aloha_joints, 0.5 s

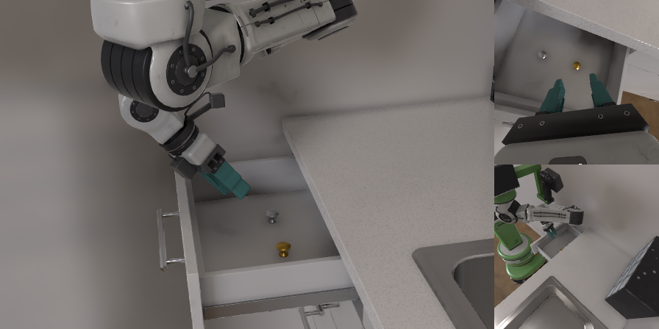R joints -37 90 -120 142 -113 109 155, 435 205 153, 61 1 -79, 38 -88 28, 49. Torso joints 432. Camera 332 -888 761, 10 88 -46, 99 -14 -5
[-0.651, 1.573, -2.096, 2.481, -1.975, 1.909, 2.701, 0.52, 0.432]

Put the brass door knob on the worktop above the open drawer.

[-0.523, 1.556, -2.292, 2.428, -2.219, 1.855, 2.970, 0.56, 0.431]
